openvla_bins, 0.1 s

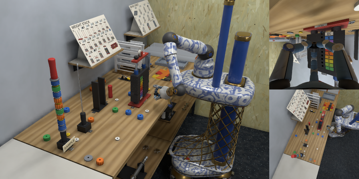R 154 35 1793, -48 12 87, -86 -28 -43, 16, tips 0 -16 145, 13 8 144, -15 8 145. Base. Camera 955, 0 -89 -46

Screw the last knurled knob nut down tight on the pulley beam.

128 138 133 129 128 128 3 128 128 128 128 128 128 128 128 128 128 128 128
